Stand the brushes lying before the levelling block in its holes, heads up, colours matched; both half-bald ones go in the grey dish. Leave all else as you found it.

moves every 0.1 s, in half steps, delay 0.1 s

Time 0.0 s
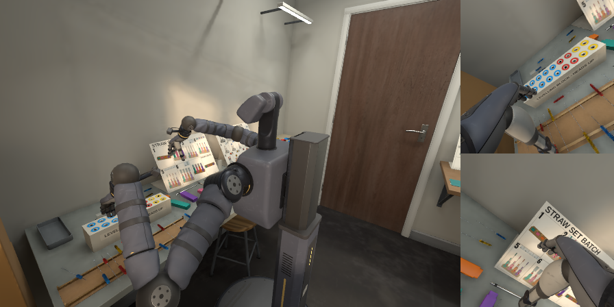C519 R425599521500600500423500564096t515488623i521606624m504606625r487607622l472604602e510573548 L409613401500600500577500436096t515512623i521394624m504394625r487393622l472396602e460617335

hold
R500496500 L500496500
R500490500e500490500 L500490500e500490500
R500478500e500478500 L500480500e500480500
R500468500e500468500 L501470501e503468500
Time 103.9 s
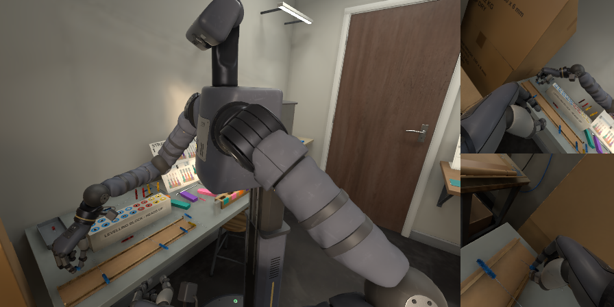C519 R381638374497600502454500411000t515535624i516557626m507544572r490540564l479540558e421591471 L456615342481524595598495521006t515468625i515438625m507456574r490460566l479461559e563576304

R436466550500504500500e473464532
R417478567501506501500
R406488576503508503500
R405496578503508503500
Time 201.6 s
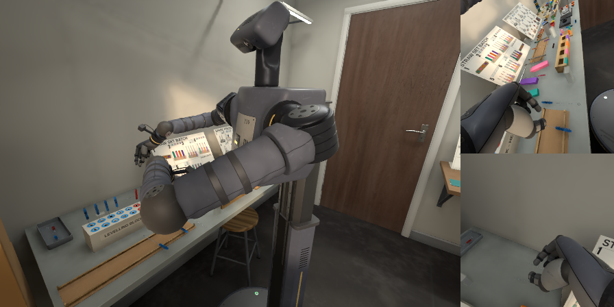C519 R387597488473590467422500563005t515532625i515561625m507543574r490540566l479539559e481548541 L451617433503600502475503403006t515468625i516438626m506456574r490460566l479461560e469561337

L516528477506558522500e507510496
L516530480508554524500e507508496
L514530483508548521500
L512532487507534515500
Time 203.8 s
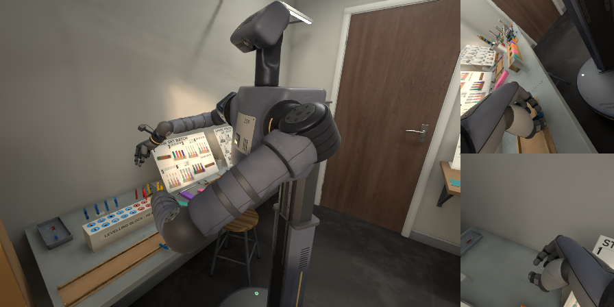C519 R387597488473590467422500563005t515532625i515561625m507543574r490540566l479539559e481548541 L454647429487599511436500423006t515468625i516439626m506456574r490460566l479461560e476576340

Lt500494500
Lt500497499i500504499m500501499l500500499
Lm500501498r500500499
Lt500498499i500503499r500500498
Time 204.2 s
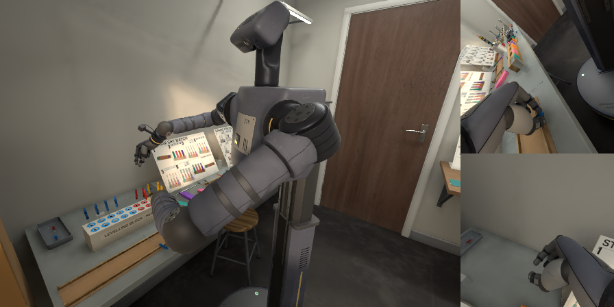C519 R387597488473590467422500563005t515532625i515561625m507543574r490540566l479539559e481548541 L454647429487599511436500423000t515464625i516443626m506456574r490460566l479461559e476575340

Ll500500499
Lm500500499
hold
Lr500499499
Lm500500499
hold
L500498500
L500494500
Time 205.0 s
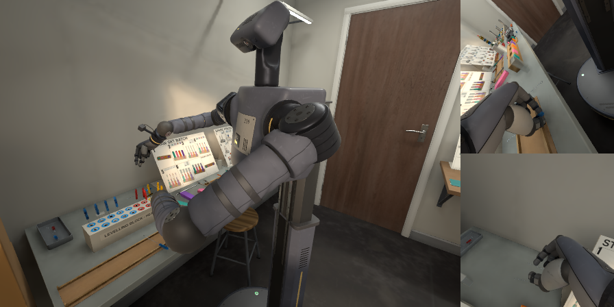C519 R387597488473590467422500563005t515532625i515561625m507543574r490540566l479539559e481548541 L454647429487599511436500423000t515465625i516443626m506457572r490459563l478461558e476575340

L500488500
L501480499
L501470499
L499462499
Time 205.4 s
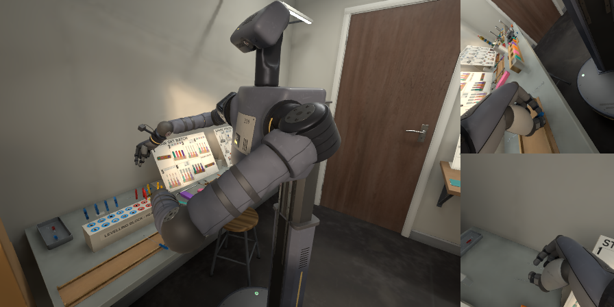C519 R387597488473590467422500563005t515532625i515561625m507543574r490540566l479539559e481548541 L454644429487599511436500423000t515465625i516443626m506457572r490459563l478461558e476574339

L499468499
L500484500
hold
hold
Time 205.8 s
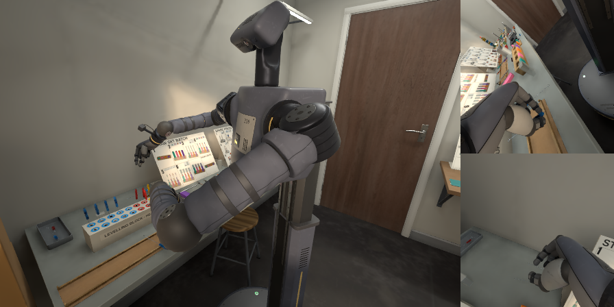C519 R387597488473590467422500563005t515532625i515561625m507543574r490540566l479539559e481548541 L454638429487599511436500423000t515465625i516443626m506457572r490459563l478461558e475572338

hold
L496476496496508507500
L491452492491518516500
L485436486485530524500
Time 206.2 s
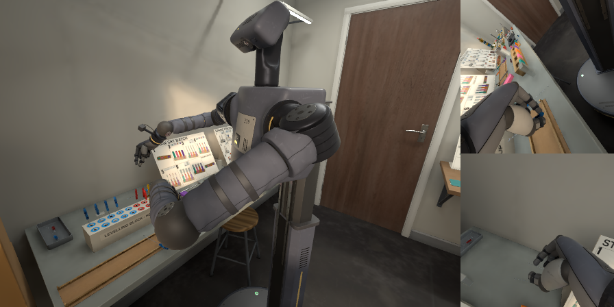C519 R387597488473590467422500563005t515532625i515561625m507543574r490540566l479539559e481548541 L453633428482598509432494427000t515465625i516443626m506457572r490459563l478461558e472568338

L481432482480540533500e471448508
L474434481476546537500e481468515
L471440481474548539500e489488520
L471446481474548539500e492494520
